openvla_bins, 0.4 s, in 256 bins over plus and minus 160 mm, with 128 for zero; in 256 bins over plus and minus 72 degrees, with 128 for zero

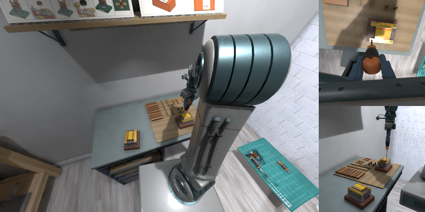R 177 -12 661, 0 67 74, 88 -36 32, 31. Base. Camera 749, 0 -68 -73

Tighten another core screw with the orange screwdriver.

127 128 128 127 73 68 50 128 128 128
